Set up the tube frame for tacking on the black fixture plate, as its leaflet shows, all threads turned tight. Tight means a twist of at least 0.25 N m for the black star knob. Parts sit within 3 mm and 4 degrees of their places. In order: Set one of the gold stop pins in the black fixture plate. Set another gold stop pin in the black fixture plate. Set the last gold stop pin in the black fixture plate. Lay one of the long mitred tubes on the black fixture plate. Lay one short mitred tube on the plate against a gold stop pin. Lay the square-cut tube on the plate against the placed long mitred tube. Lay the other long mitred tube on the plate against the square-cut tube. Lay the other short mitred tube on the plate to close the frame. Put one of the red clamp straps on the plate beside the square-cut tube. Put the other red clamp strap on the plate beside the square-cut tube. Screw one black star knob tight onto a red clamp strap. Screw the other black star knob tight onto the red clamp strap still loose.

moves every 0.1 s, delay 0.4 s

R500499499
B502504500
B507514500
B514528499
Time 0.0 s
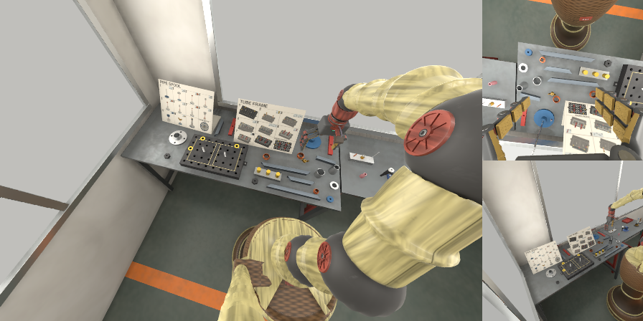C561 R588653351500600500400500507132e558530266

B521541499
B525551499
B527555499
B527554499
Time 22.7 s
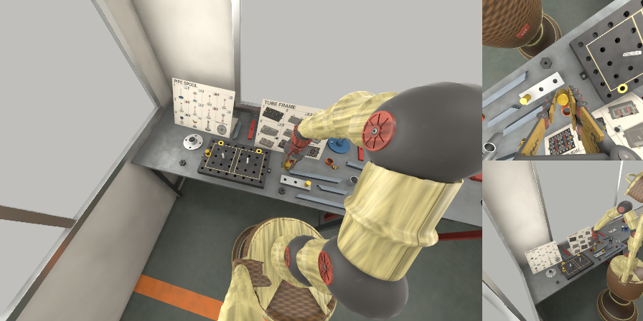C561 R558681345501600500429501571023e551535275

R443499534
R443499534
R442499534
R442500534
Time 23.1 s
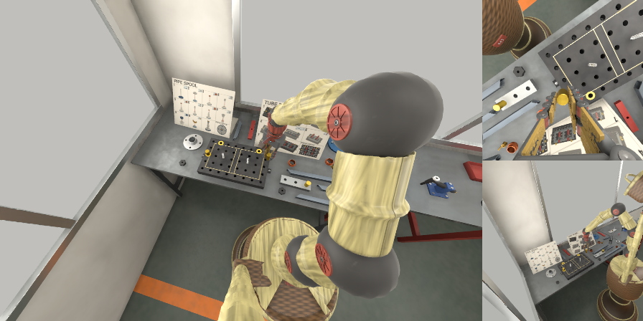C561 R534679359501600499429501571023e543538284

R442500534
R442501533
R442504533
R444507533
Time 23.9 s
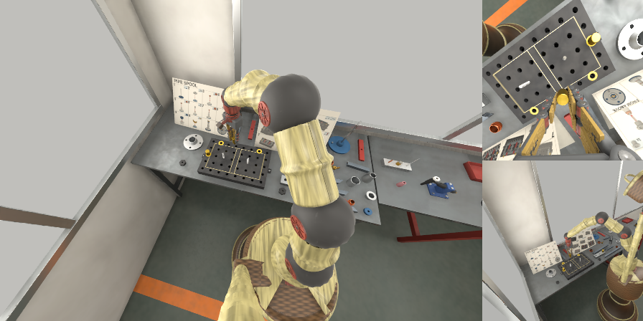C561 R488680387500600499429501571023e522553306

R493520503
R499512501501500500500
R501505499
hold
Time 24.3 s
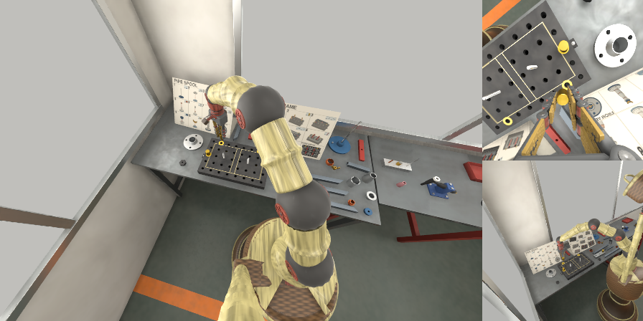C561 R471688397500600499429501570023e512566315

hold
hold
hold
hold
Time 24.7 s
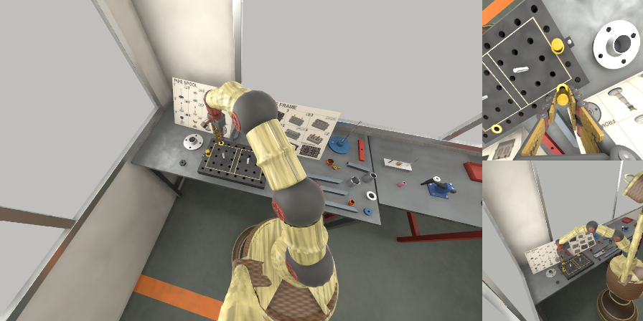C561 R469694398500600500429500570023e510570318

hold
R502497498
hold
hold
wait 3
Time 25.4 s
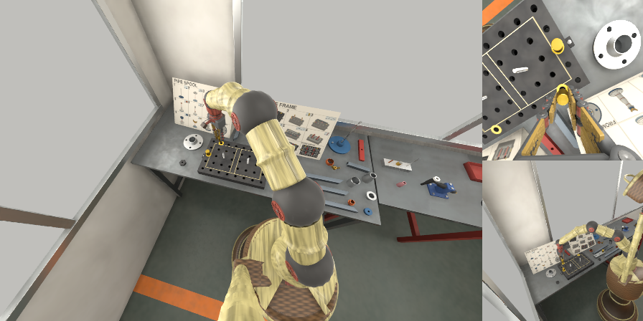C561 R469694398500600500429500570023e510570318

hold
R501498499
R501499499
R501501499
R502502499
R502503499
R501503499
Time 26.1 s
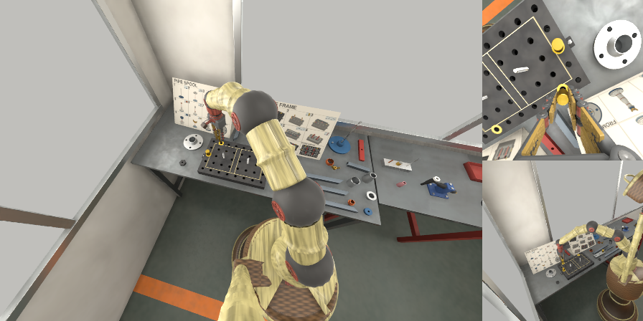C561 R469694398500600500429500570023e510570318

R501504499
R501504499
R501503499
R501503499
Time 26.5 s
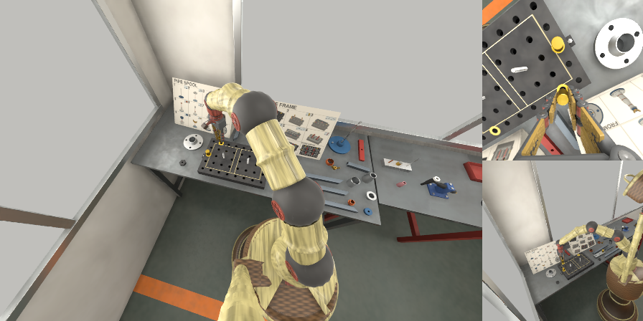C561 R469696398500600500429500570023e510571318

R501503499
R501503499
R501502499
R501503499
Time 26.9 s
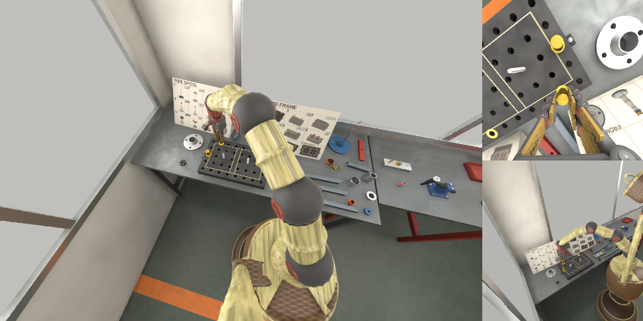C561 R469699398500600500429500570023e509572319

R501503499
R501504499
R501502499
hold
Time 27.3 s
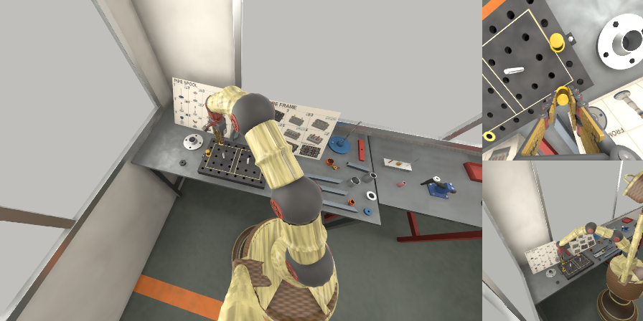C561 R469701398500600500429500570023e509573319

hold
R501499499
R501498499500500500517
hold
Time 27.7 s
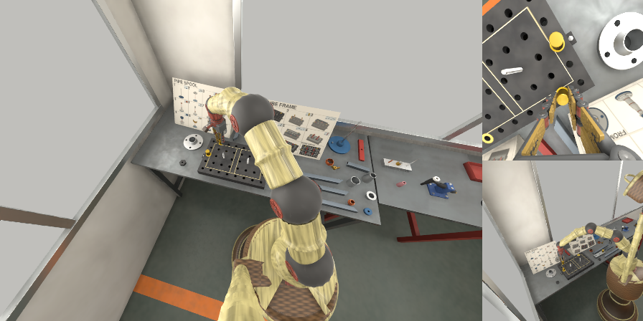C561 R469702399500600500429500570023e509574320

hold
hold
hold
hold
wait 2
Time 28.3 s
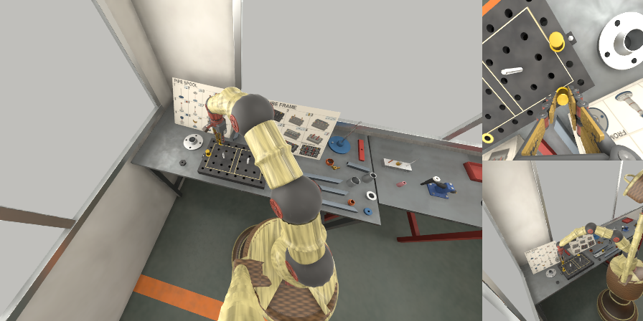C561 R469702399500600500429500571025e509574320

hold
hold
R501491499
R501483499500500500505
R501473498
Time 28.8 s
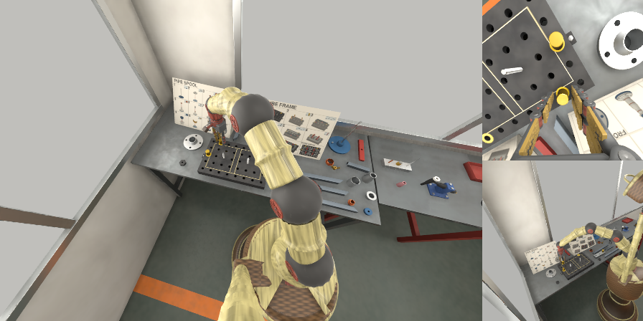C561 R469702398500600500429500570040e509574320

R505470496
R518471489
R534477480500499500500
R549483472500497501500
R558488466
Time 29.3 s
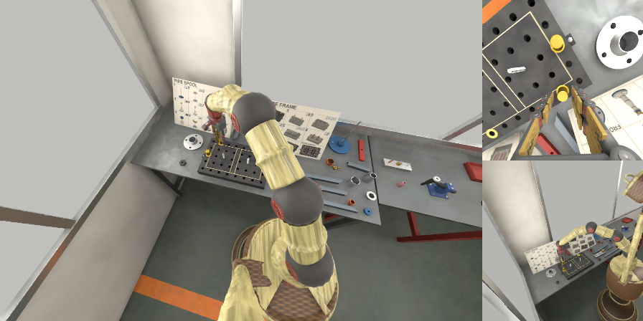C561 R469697398500600500429500570040e510571318

R563494464499497500500
R563498464499496499500
R563499464499495499500
R563499463499496499500
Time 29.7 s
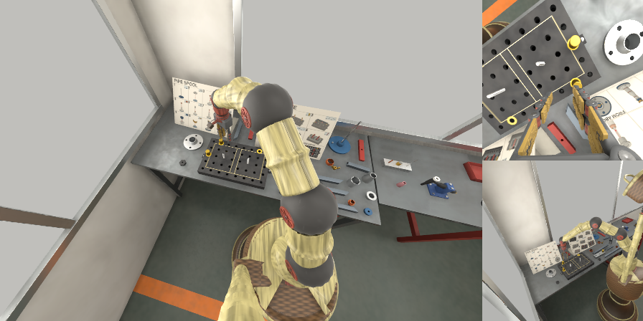C561 R481688392500600501428499569045e518560311

R563498463499496499500
R563498464500496499500
R563499464500495499500
R563499464499495499500
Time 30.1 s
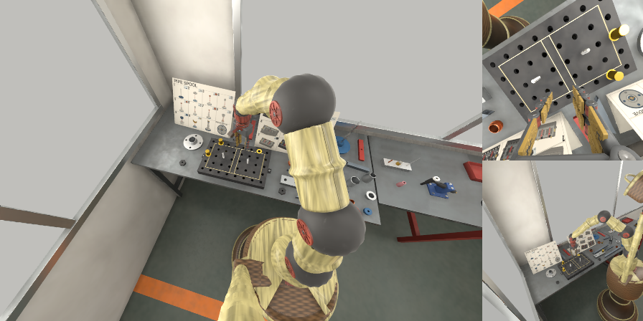C561 R505687378499600500424499565045e530549301

R563499464499495499500
R563498464499496499500
R563499463499496499500
R564499464499496499500
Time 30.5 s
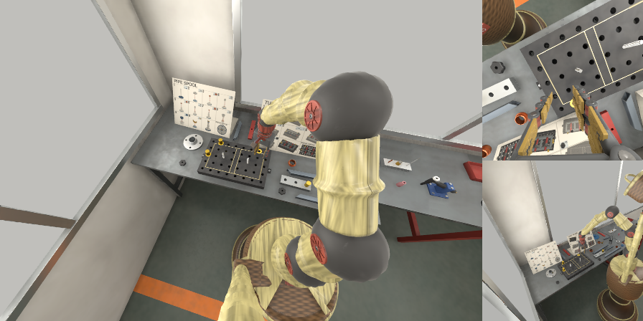C561 R530687363499600501421499561045e542542291

R564499465500496499500
R563500465500496499500
R558503466
R552506470499498498500
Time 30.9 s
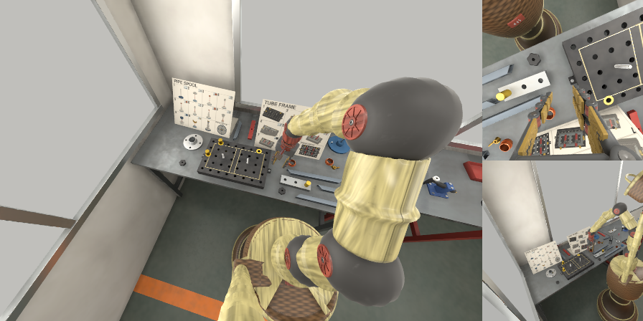C561 R555687349499600500417499556045e551538281

R540511478499498498500
R527515485
R514516493e512507514
R505513497e508506514
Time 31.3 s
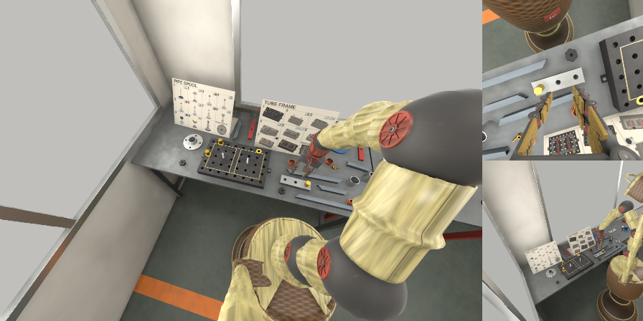C561 R580688335498600501414498552045e560536274

Re504504510
R500501499
hold
hold
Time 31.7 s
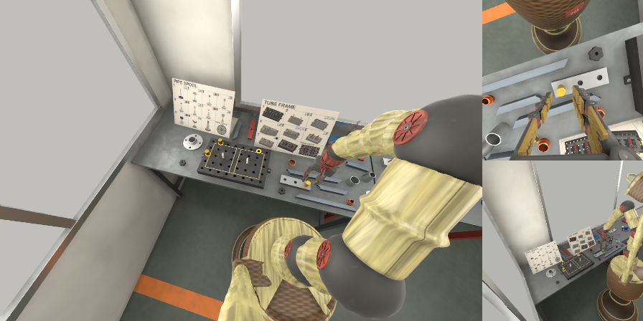C561 R591694328499600500413499550045e565539275

hold
hold
R499499500
hold
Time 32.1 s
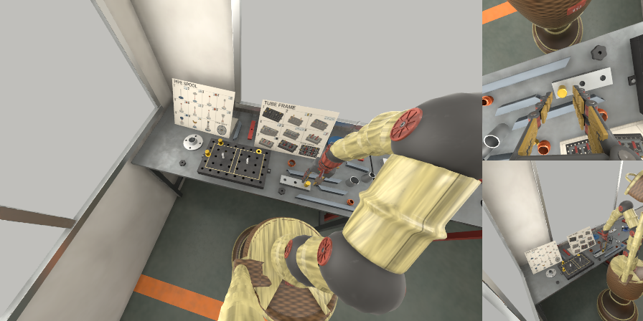C561 R592696328500600500413500550045e566540277

R499499500
hold
hold
hold
hold
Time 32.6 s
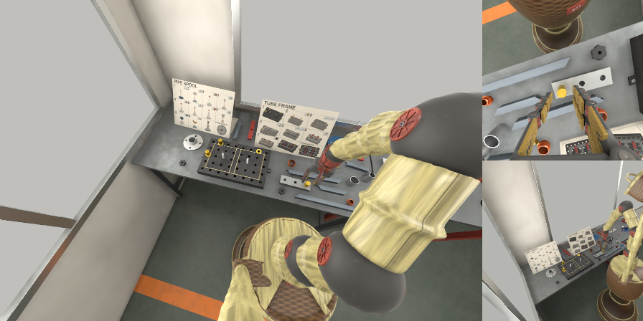C561 R592696328500600500413500550045e566540277

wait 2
R501504499
R502510499
R502518498500499500500
R501521499
R500518498
R500511499
hold
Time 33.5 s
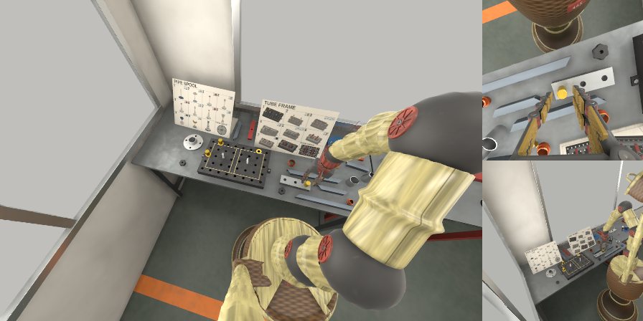C561 R592699329500600500413500550045e567541279

hold
R500498499
R500499499500500500468
hold
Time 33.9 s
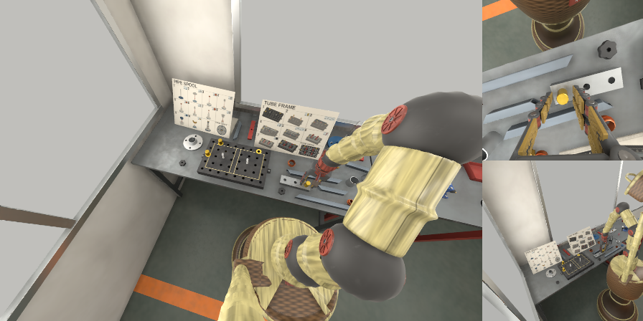C561 R592706328500600500413500549045e570545284

hold
hold
hold
hold
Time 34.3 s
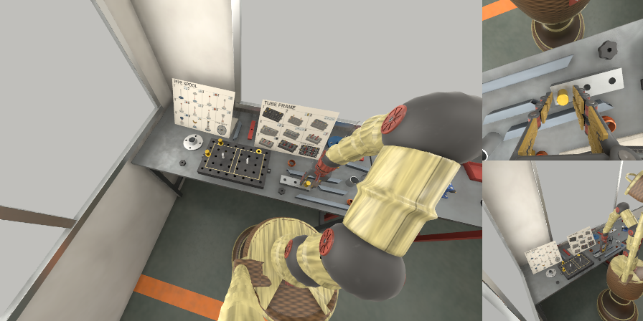C561 R592706328500600500413500549045e570545284

hold
hold
hold
hold
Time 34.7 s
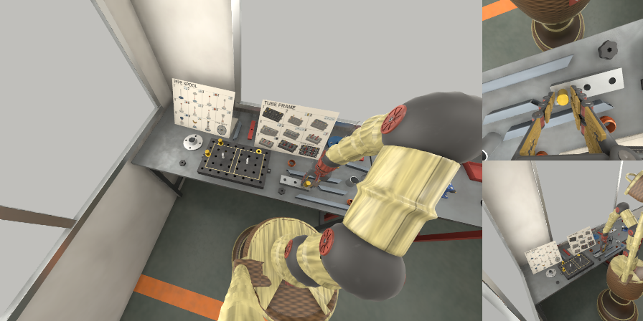C561 R592706328500600500413500549031e570545284

hold
hold
R500493499
R500486499
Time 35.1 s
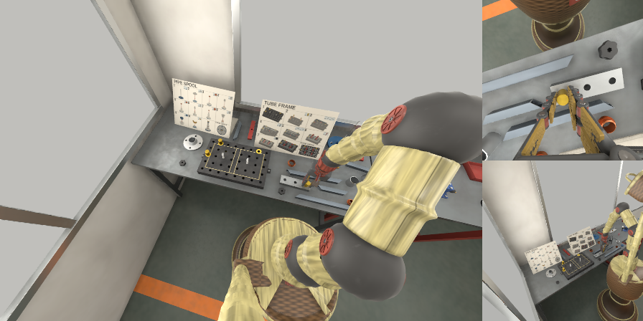C561 R592706328500600500413500549023e570545284

R499475500
R497467501500499500500
R489459509500496500500
R478457518500492500500
R466462529500488500500
